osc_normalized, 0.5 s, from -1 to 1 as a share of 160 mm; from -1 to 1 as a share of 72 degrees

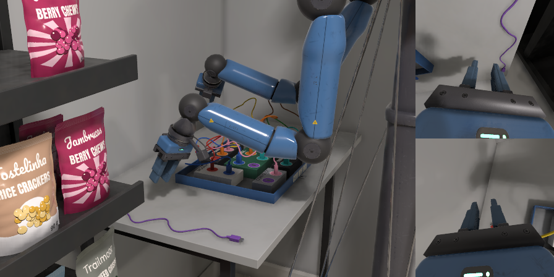R 631 -226 964, 47 -55 -70, -88 -37 -30, 29. L 469 336 894, 41 13 -90, 24 94 24, 32. Base. Camera -293 1459 1468, 45 -83 -33, -88 -48 -1

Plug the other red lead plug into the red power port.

[0.023, 0.425, -0.539, -0.227, 0.093, 0.280, 0.39, -0.002, 0.003, -0.002, 0.000, 0.000, 0.000, 0.32, 0.000, 0.000, 0.000]
